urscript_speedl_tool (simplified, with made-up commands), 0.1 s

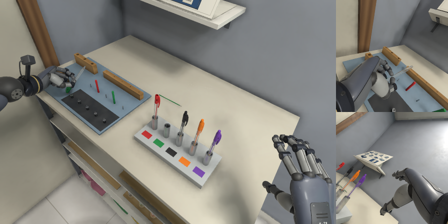R 257 372 216, -7 42 90, -3 -91 42, 96, tips 15 -12 123, 21 106 124, 4 106 125, -13 107 122, -28 104 102. L -306 493 603, 77 54 35, 40 3 -92, 0, tips 18 -35 107, 19 -54 108, 6 -44 64, -10 -42 57, -22 -41 52. Base. Camera 553, 6 72 69, 100 -8 0

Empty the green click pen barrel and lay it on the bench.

right: speedl(in_tool([0.000, 0.000, 0.000, 0.00, 0.00, 0.00]), a=5)
right: rq_move(0)
right: set_thumb([0.000, 0.000, 0.000])
right: set_index([0.000, 0.000, 0.000])
right: set_middle([0.000, 0.000, 0.000])
right: set_ring([0.000, 0.000, 0.000])
right: set_little([0.000, 0.000, 0.000])
left: speedl(in_tool([0.016, -0.003, 0.006, 0.00, 0.00, 0.00]), a=5)
left: rq_move(255)
left: set_thumb([0.000, 0.000, 0.000])
left: set_index([0.000, 0.000, 0.000])
left: set_middle([0.000, 0.000, 0.000])
left: set_ring([0.000, 0.000, 0.000])
left: set_little([0.000, 0.000, 0.000])
set_base([0.000, 0.000, 0.00])
